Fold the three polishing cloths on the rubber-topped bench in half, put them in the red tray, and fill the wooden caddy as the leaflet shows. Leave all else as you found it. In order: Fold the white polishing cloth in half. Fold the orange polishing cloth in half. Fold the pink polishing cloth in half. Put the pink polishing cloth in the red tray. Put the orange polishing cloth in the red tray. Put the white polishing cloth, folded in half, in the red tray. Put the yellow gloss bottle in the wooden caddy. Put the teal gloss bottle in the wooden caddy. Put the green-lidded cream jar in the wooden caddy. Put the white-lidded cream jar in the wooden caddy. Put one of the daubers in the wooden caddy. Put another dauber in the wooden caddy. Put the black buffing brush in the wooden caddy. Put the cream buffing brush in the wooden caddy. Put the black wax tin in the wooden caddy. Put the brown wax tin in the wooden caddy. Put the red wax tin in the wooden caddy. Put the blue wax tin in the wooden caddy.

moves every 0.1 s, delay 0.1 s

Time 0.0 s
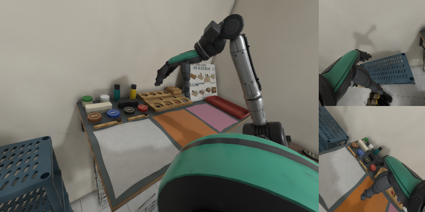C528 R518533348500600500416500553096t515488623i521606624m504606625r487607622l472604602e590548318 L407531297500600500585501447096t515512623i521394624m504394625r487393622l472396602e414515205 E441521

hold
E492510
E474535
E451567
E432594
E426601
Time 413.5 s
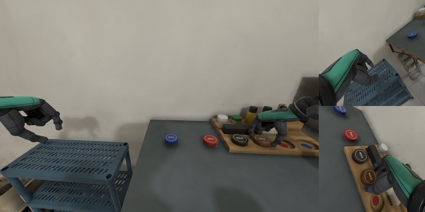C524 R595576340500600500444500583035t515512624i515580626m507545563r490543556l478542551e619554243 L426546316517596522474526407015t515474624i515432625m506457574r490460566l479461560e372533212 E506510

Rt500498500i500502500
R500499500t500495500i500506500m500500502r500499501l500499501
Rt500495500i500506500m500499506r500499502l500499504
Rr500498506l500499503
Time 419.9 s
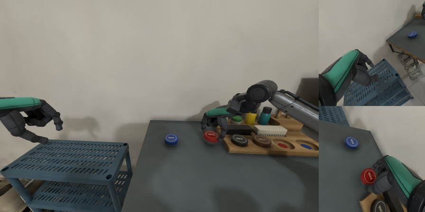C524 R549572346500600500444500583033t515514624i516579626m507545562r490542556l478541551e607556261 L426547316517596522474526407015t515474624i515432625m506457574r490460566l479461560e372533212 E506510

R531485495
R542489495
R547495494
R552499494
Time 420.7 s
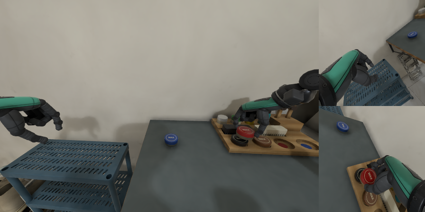C524 R581566342500600500443500582033t515514624i516579626m507545562r490543556l478541551e616552249 L426546316517596522474526407015t515474624i515432625m506457574r490460566l479461560e372533212 E506510

R553500494e507494488
R547501495e505494491
R541501496500501499500
R533505498
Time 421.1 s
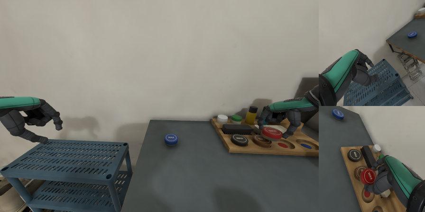C524 R605566339499600500443500582033t515514624i516579626m507545562r490543556l478541551e620550243 L426546316517596522474526407015t515474624i515432625m506457574r490460566l479461560e372533212 E506510

R526508498
R517510499
R510510499
R504510499
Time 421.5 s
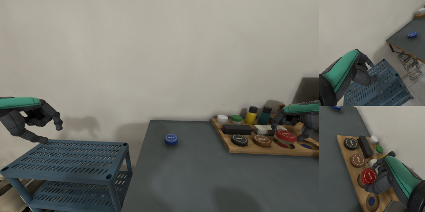C524 R614570338500600500444500583033t515514624i516579626m507545562r490543556l478541551e620551243 L426547316517596522474526407015t515474624i515432625m506457574r490460566l479461560e372533212 E506510

R501507499
R500504500
hold
hold
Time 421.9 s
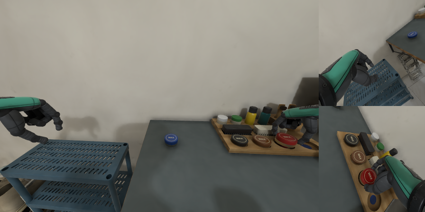C524 R615573338500600500444500583033t515514624i516579626m507545562r490543556l478541551e620552242 L426546316517596522474526407015t515474624i515432625m506457574r490460566l479461560e372533212 E506510

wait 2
R499500500
R499501500t502516498
R499502499
R500502499
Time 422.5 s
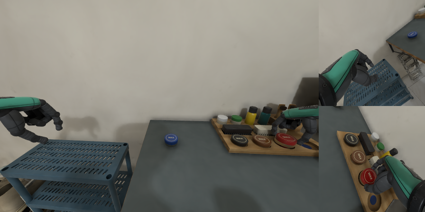C524 R615573338500600500444500583033t515514624i516579626m507545562r490543556l478541551e620552242 L426546316517596522474526407015t515474624i515432625m506457574r490460566l479461560e372533212 E506510

R500502499
R500503500
R500504500
R500504500
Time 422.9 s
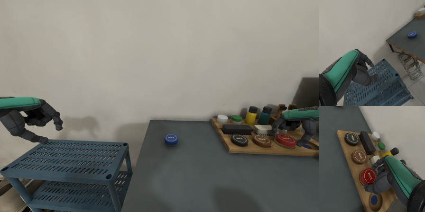C524 R615574338500600500444500583033t516514625i516579626m507545562r490543556l478541551e620552241 L426546316517596522474526407015t515474624i515432625m506457574r490460566l479461560e372533212 E506510

R500504500
R500503500
R500502500
hold
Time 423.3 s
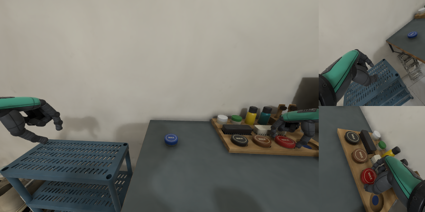C524 R615576338500600500444500583033t516514625i516579626m507545562r490543556l478541551e620553241 L426546316517596522474526407015t515474624i515432625m506457574r490460566l479461560e372533212 E506510

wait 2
Rt500512498i500489498
Rt500504500i500496500
Rt500499500i500501500
Rt500499500i501501500
Rt500498500i500502500
Rt500498500i500502500
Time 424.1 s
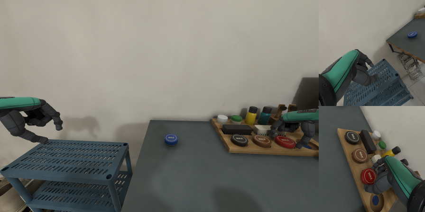C524 R615576338500600500444500583036t516512625i515581626m507545562r490543556l478541551e620553241 L426547316517596522474526407015t515474624i515432625m506457574r490460566l479461560e372533212 E506510

Rt500494500i500505500m500500502r500499501l500499501
Ri500505500m500499506r500499502l500499504
Rm500498507r500498506l500499503
Rm500499507r500499504l501499506
Rt499500500m500500506
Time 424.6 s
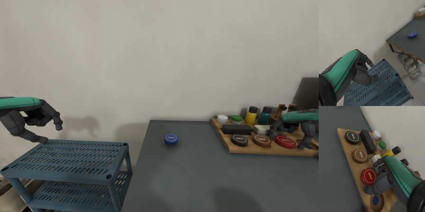C524 R615576338500600500444500583043t516507625i515586626m507543569r490541560l478540554e620553241 L426546316517596522474526407015t515474624i515432625m506457574r490460566l479461560e372533212 E506510

R500496499t499500500r500498503l501499504
R499491499r500498503l500500502
R498486500m500500501r500499503
R497484500r500500502
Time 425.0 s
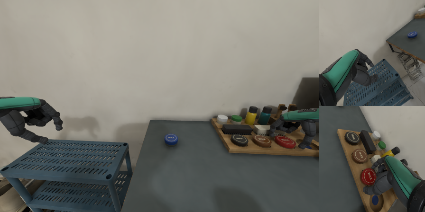C524 R615574338500600500444500583044t515507625i515586626m507544573r490539563l478539559e620552242 L426546316517596522474526407015t515474624i515432625m506457574r490460566l479461560e372533212 E506510

R490485500
R479488501r500501501
R463492502r500501501
R450494503r500501501e498500504
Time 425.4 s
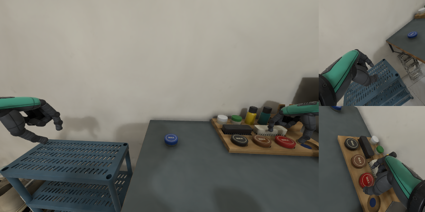C524 R609569338500600500444500583044t515507625i515586626m507543574r490540565l478539559e620551243 L426546316517596522474526407015t515474624i515432625m506457574r490460566l479461560e372533212 E506510

R443496504e497500507
R443497504
R446499504
R449499505
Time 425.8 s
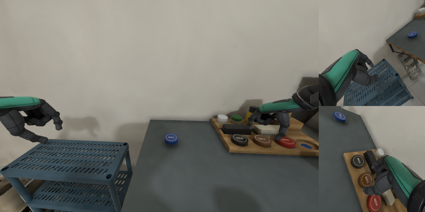C524 R590567340501600500444500583044t515507625i515586626m507543574r490540566l478539559e619551245 L426546316517596522474526407015t515474624i515432625m506457574r490460566l479461560e372533212 E506510

R451500505500499501500
R451500505
R451500505
R451500505e485499520
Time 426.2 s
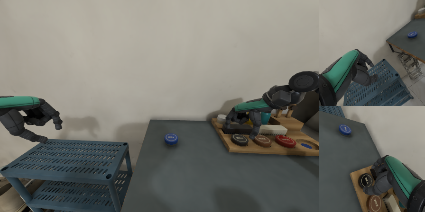C524 R570567342500600500443500582044t515507625i515586626m507543574r490540566l478539559e614553252 L426546316517596522474526407015t515474624i515432625m506457574r490460566l479461560e372533212 E506510

R450500505
R450500505
R448501506
R446501507
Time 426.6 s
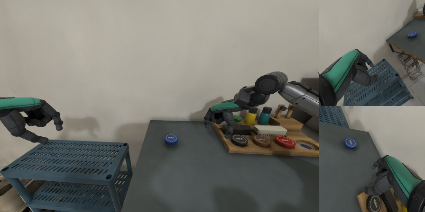C524 R547568345500600500443500583044t515507625i515586626m507543574r490540566l478539559e605554264 L426547316517596522474526407015t515474624i515432625m506457574r490460566l479461560e372533212 E506510

R446501507
R448501506e473497522
R453502505e475496519
R460502504
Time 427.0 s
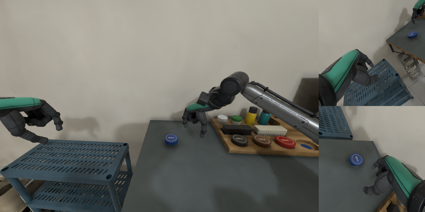C524 R526568347500600499443501582044t515507625i515586626m507543574r490540566l478539559e594552273 L426547316517596522474526407015t515474624i515432625m506457574r490460566l479461560e372533212 E506510

R466506503
R472509503
R479512502
R487511501
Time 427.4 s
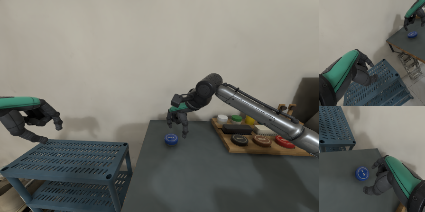C524 R513571349500600499444501583044t515507625i515586626m507543574r490540566l478539559e586553278 L426546316517596522474526407015t515474624i515432625m506457574r490460566l479461560e372533212 E506510

R493508500
hold
hold
hold
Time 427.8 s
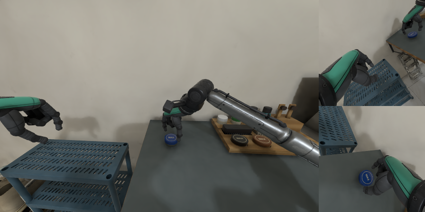C524 R510574349500600500444500583044t515507625i515586626m507543574r490540566l478539559e585554278 L426546316517596522474526407015t515474624i515432625m506457574r490460566l479461560e372533212 E506510

R500501500
R500503500
R500506500
R500508500
R500508500
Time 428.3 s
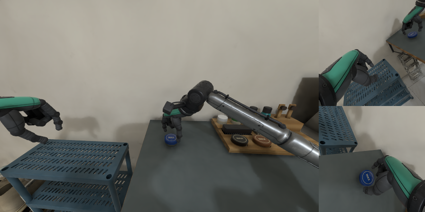C524 R510575349500600500444500583044t515507625i515586626m507543574r490540566l478539559e585555278 L426546316517596522474526407015t515474624i515432625m506457574r490460566l479461560e372533212 E506510

R500507500
R500506500
R500505500
hold
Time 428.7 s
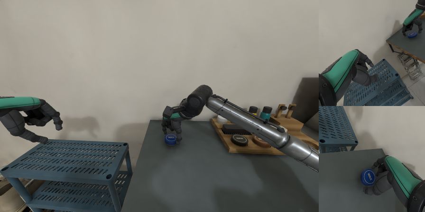C524 R510578349500600500444500583044t515507625i515586626m507543574r490540566l478539559e586556277 L426546316517596522474526407015t515474624i515432625m506457574r490460566l479461560e372533212 E506510

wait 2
Rt500502500i500498500
Rt500504500i500496500
hold
Rt500504500i500496500
Rt500503500i500496500
Rt500503500i500496500
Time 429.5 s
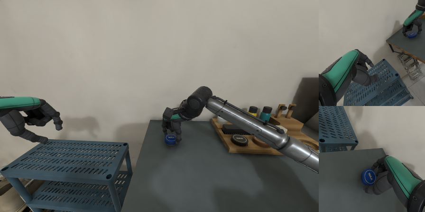C524 R510579349500600500444500583035t515512625i515580626m507543574r490540566l478539559e586556277 L426546316517596522474526407015t515474624i515432625m506457574r490460566l479461560e372533212 E506510

R500500500t500503500i500495500
Rt500499500i500495500
Rt500504500
Rt501510499i501491499m500500497r500500497l501500498
Rt501516498i501487498
Rm500500497r500500497l501501497
Rt501517498i501485497m500500497r500500497
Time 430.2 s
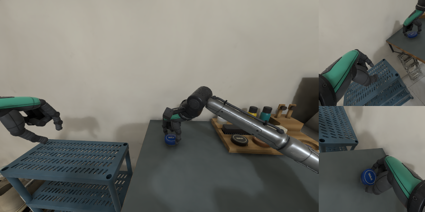C524 R510579349500600500444500583033t515513624i515578626m507543572r490540564l479539558e586556277 L426546316517596522474526407015t515474624i515432625m506457574r490460566l479461560e372533212 E506510

Rt501516498m500500497r500500497l500500498
Rm500500497r500500497l500500498
Rm500500497r500500497l500500498
hold
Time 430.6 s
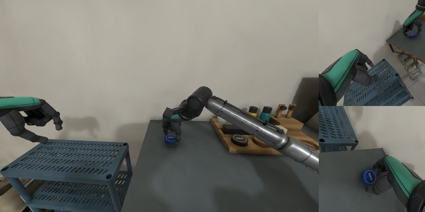C524 R510579349500600500444500583033t515513624i515577625m507544567r490540559l479540554e586557277 L426546316517596522474526407015t515474624i515432625m506457574r490460566l479461560e372533212 E506510

Rm500500497r500501497l500501498
R500498500
R501494500
R501489500t500516498m500501498r499501499l500501498
R501485500
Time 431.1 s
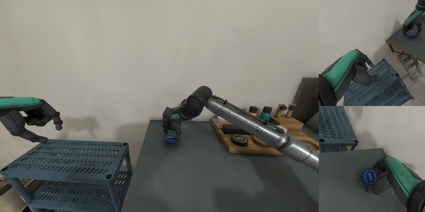C524 R510578349500600500444500583033t515513624i515577625m507544564r490541557l478541552e586556278 L426546316517596522474526407015t515474624i515432625m506457574r490460566l479461560e372533212 E506510

R502483499
R504483499r500502499
R514483499
R529483498e519492491
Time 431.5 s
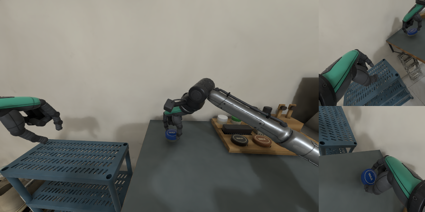C524 R511571349500600500443500582033t515513624i515577625m507545563r490543556l478542551e586553278 L426546316517596522474526407015t515474624i515432625m506457574r490460566l479461560e372533212 E506510

R543485496
R550490495
R552495494
R552498494
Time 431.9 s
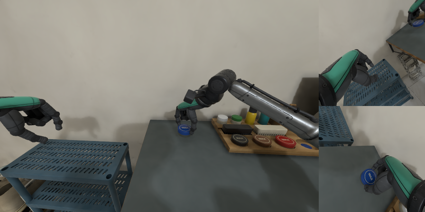C524 R528566348500600500444500583033t515513624i515577625m507545563r490543556l478542551e597552271 L426546316517596522474526407015t515474624i515432625m506457574r490460566l479461560e372533212 E506510

R554499495
R556500495
R558500494e525498474
R559500493e524497473
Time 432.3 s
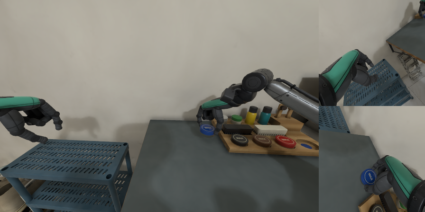C524 R550566345500600500443500582033t515513624i515577625m507545563r490543556l478542551e608553261 L426546316517596522474526407015t515474624i515432625m506457574r490460566l479461560e372533212 E506510

R560499493e521497474
R560500493e517498476
R560499494e515496477
R560499494
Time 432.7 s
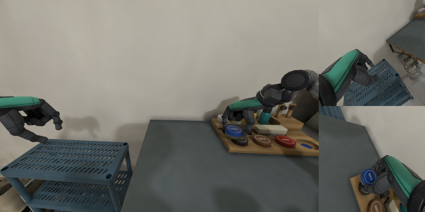C524 R574566343500600500443500582033t515513624i515577625m507545563r490543556l478542551e616552250 L426546316517596522474526407015t515474624i515432625m506457574r490460566l479461560e372533212 E506510

R560500494
R558500494
R556499494
R553499494
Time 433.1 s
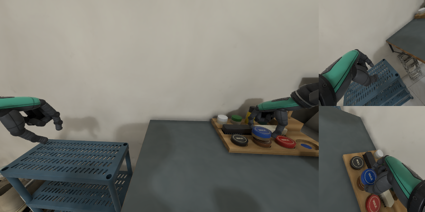C524 R597566340499600500443500582033t515513624i515577625m507545563r490543556l478542551e619551245 L426546316517596522474526407015t515474624i515432625m506457574r490460566l479461560e372533212 E506510

R551499494500501499500
R547499495
R544500496
R541501496
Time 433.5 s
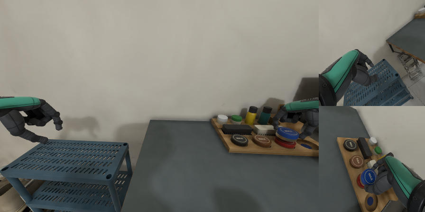C524 R615566338500600500444500583033t515513624i515577625m507545563r490543556l478542551e620550244 L426546316517596522474526407015t515474624i515432625m506457574r490460566l479461560e372533212 E506510

R536503497
R531506497
R523509498
R514511499
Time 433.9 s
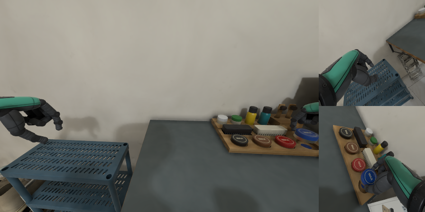C524 R630568337499600500444499583033t514513624i515577625m507545563r490543556l478542551e619548246 L426546316517596522474526407015t515474624i515432625m506457574r490460566l479461560e372533212 E506510

R506510500
R502509499
R501506499
hold
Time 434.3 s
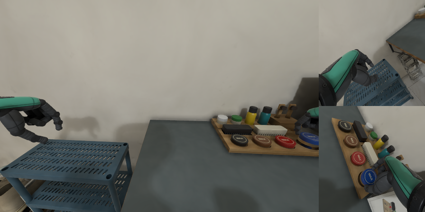C524 R634572336500600500444500583033t514513624i515577625m507545563r490543556l478542551e618549246 L426546316517596522474526407015t515474624i515432625m506457574r490460566l479461560e372533212 E506510

hold
hold
R499500500
R499501501
R500502501
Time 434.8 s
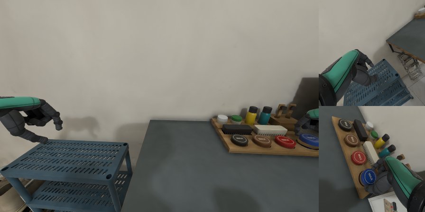C524 R634573336500600500444500583033t515513624i515577625m507545563r490543556l478542551e619550246 L426546316517596522474526407015t515474624i515432625m506457574r490460566l479461560e372533212 E506510

R500502500
hold
hold
R500499500
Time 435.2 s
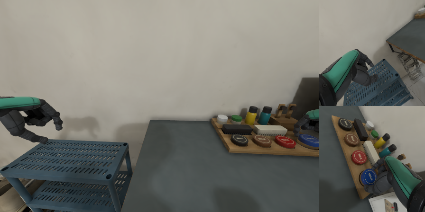C524 R634574337500600500444500583033t514513624i515577625m507545563r490543556l478542551e619550246 L426546316517596522474526407015t515474624i515432625m506457574r490460566l479461560e372533212 E506510

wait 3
R500500499
R500501499
R500502499
R500502500e501497498
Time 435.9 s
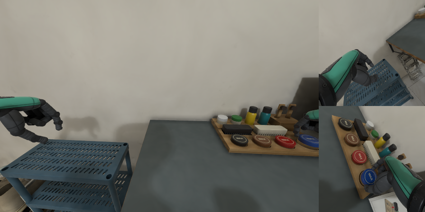C524 R634574336500600500444500583033t514513624i515577625m507545563r490543556l478542551e619550246 L426546316517596522474526407015t515474624i515432625m506457574r490460566l479461560e372533212 E506510

R500503500
R500503500
R500504499
R500503500
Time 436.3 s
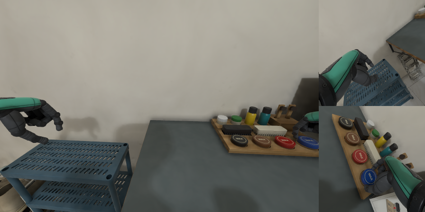C524 R634576337500600500444500583033t515513624i515577625m507545563r490543556l478542551e619550245 L426547316517596522474526407015t515474624i515432625m506457574r490460566l479461560e372533212 E506510

R500502500
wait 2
Rt500508499i501492499
R500500500t501500500i500499500
Rt500499500i500501500
Rt500499500i500502500
Rt500498500i500502500
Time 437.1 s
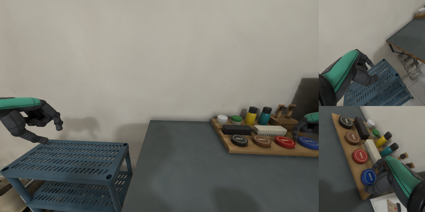C524 R634576337500600500444500583036t514511624i515579625m507545563r490543556l478542551e619550245 L426547316517596522474526407015t515474624i515432625m506457574r490460566l479461560e372533212 E506510

Rt500497500i500503500
Rt500494500i500507500m500499504r500498504l500499503
R500499499t500496500m500500506r500499503
Rt500498500m500500507r500498507l501498506
Rm500500506r500500504l500499503
